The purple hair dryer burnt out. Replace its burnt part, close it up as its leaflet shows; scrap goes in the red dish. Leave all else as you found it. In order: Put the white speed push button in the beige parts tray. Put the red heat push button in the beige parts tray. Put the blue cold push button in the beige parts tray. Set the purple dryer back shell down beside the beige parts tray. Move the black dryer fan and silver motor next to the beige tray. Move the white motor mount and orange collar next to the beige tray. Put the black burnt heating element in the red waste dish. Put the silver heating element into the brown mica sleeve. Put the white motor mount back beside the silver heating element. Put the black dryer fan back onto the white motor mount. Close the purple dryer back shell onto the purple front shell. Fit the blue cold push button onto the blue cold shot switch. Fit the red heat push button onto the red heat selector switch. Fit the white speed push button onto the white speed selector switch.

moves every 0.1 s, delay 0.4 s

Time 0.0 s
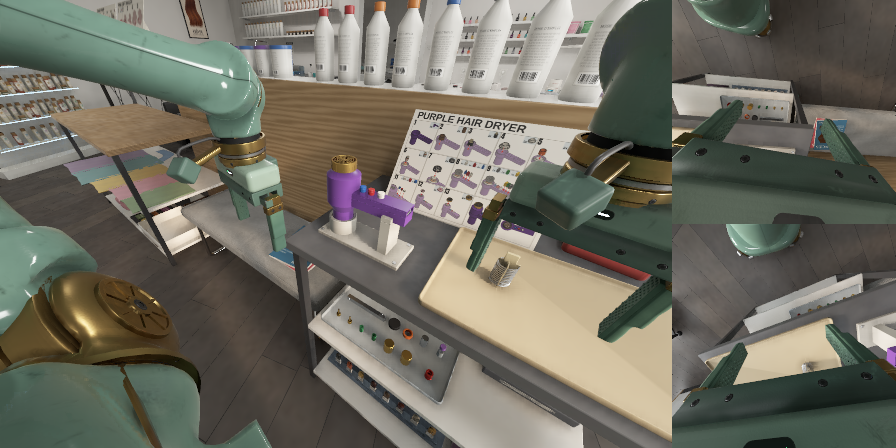C536 R557551291500600500430500572110e593502227 L471563331500600499430500571110e411488296 E546536

hold
B501500502
B503502506
R500500500 L500500500 B506504511
B510506516
B513507522
B516509527
B518510531
B520512535
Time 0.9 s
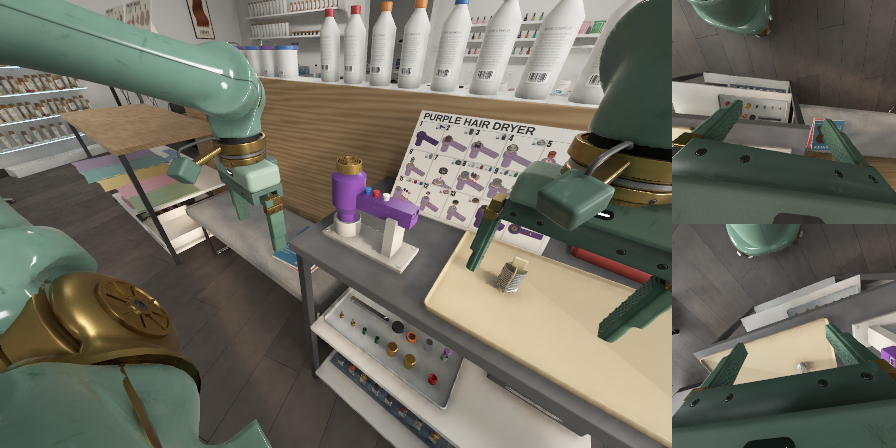C536 R557551291500600501430500572110e593502226 L471563331500600500430500571110e411488296 E546536

B522513539
B524514541
B525515543
B525515544
B525515544
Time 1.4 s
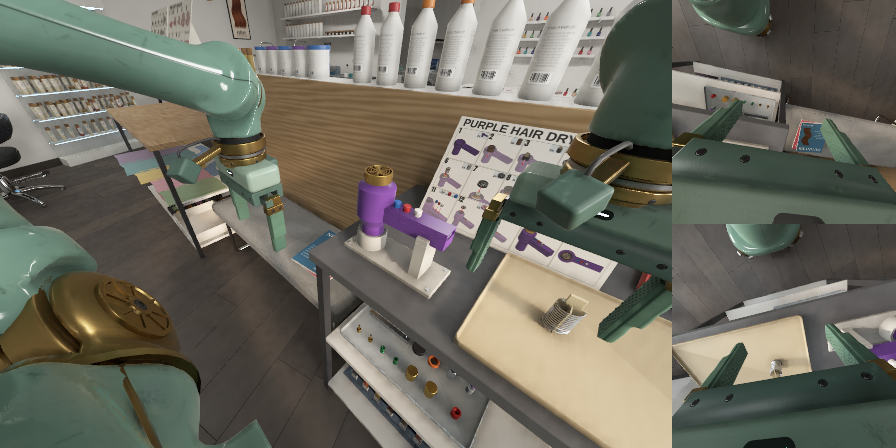C536 R557552291500600501430500572110e593502224 L471563331500600500430500571110e412488296 E546536

B525515544
B525514543
B524514541
B522513538
R499499499 L499499499 B520512535
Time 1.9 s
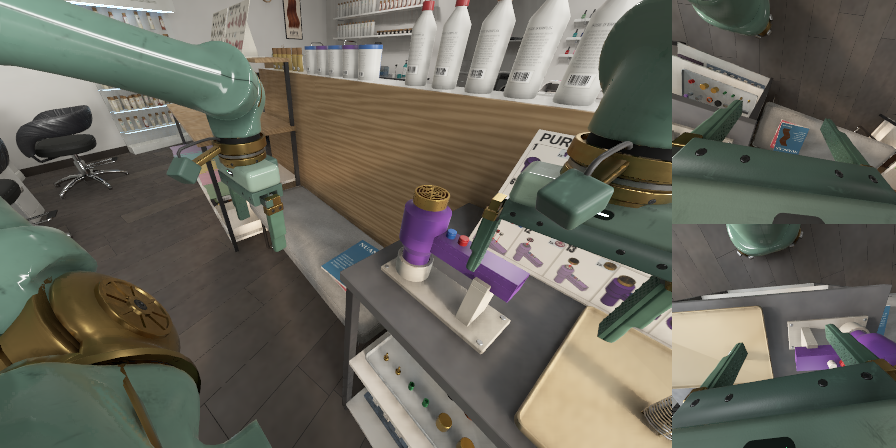C536 R557552291500600500430500572110e593502224 L471563331500600499430500571110e412488296 E546536

B518511531
B516509527
B513507522
B509505516
B506503510
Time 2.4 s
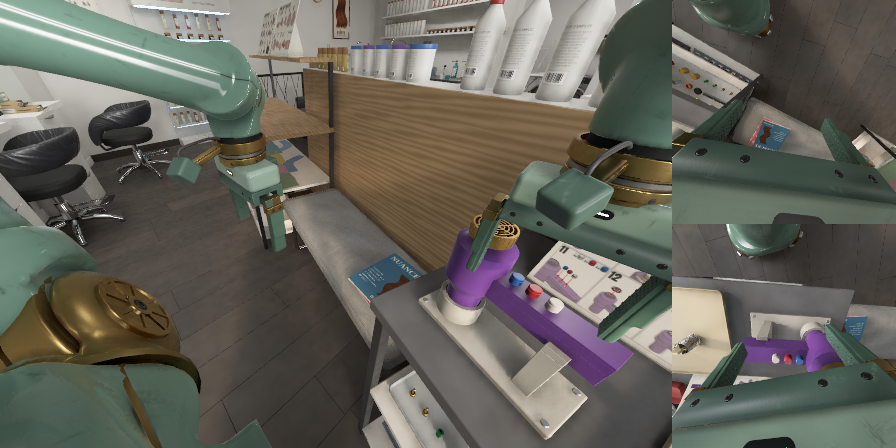C536 R557551291500600500430500572110e593502225 L471563331500600499430500571110e411488296 E546536

B503502505
hold
hold
hold
hold
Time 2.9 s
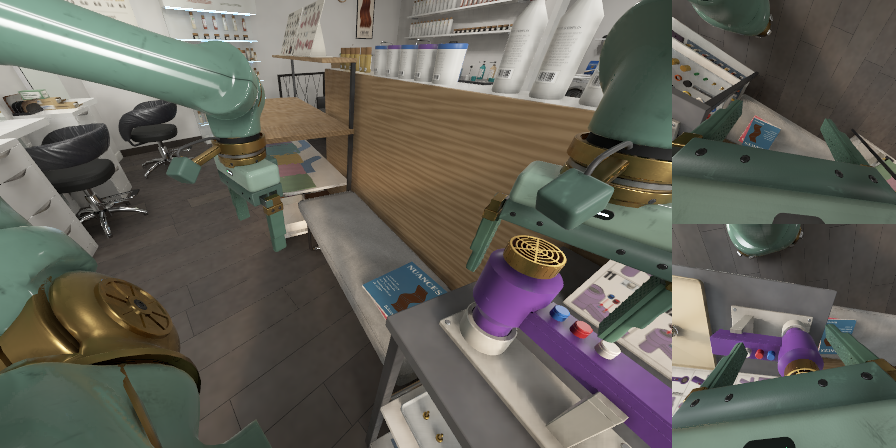C536 R557551291501600500430500572110e593502227 L471563331500600499430500571110e411488296 E546536

hold
E497500
E482501
E457501
E426502
E396503
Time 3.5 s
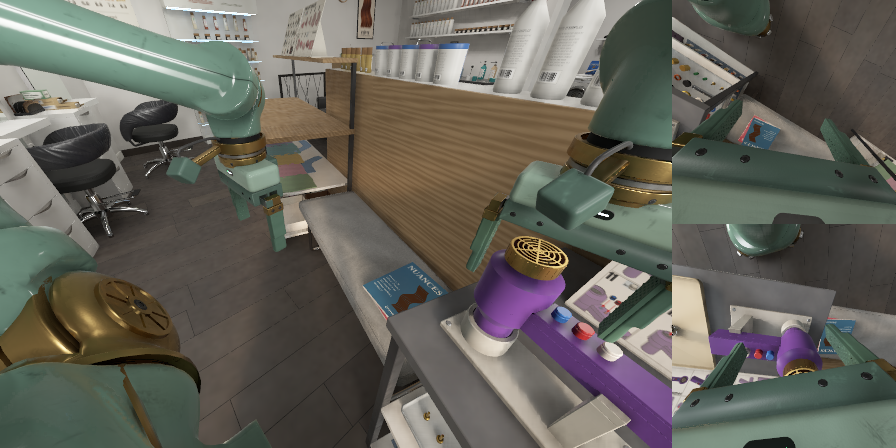C536 R556551291500600500430500572110e593502227 L471563330500600499430500571110e411488296 E546536

E371504
E352505
E343506
E342506
E350505
